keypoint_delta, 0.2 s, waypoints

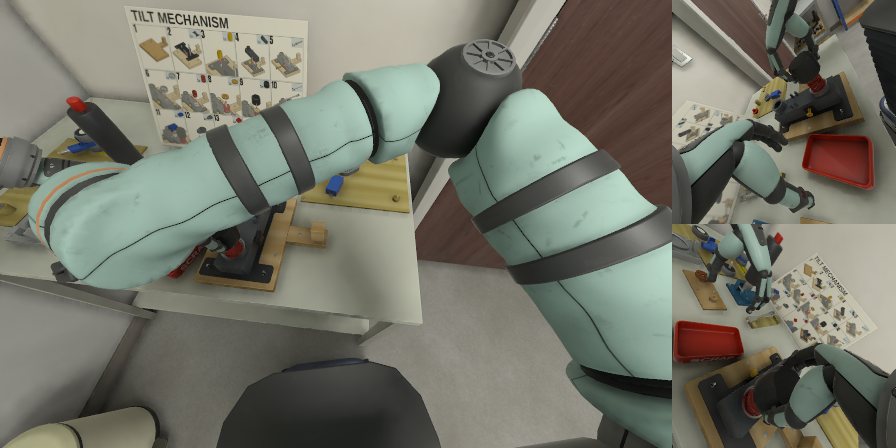R -180 318 181, 0 100 1, -20 -1 98, 44, tips 7 11 104, 21 66 105, 6 68 105. L -348 331 232, 0 100 0, -88 0 -48, 65, tips 13 -1 105, 20 -78 106, 5 -78 105. Base. Head -6 42. Camera 441, 3 85 53, 100 -3 0

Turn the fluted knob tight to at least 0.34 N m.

R502500502497500513505501484t515539487i496480496m498479494 L502500501495499498503500501t500500500m500500500 B500500500 E500500
